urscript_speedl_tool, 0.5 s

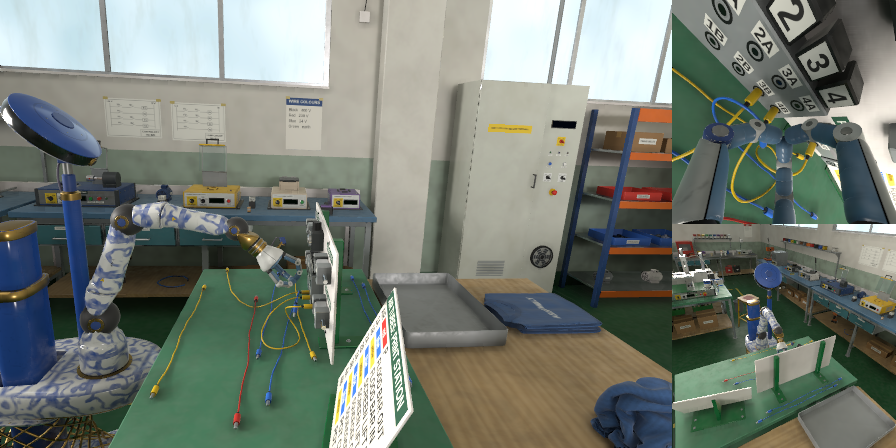R -104 500 1215, 76 65 -2, 29 -37 -88, 2, tips 0 -11 132, 9 4 131, -5 3 131. Base. Camera 647, 1 24 97, 100 -4 0

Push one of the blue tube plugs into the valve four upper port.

speedl(in_tool([0.009, 0.005, 0.022, 0.00, 0.04, -0.01]), a=5)
rq_move(255)
set_thumb([0.000, 0.007, 0.002])
set_index([-0.005, -0.002, 0.004])
set_middle([0.003, -0.001, 0.004])
set_base([0.000, 0.000, 0.000])
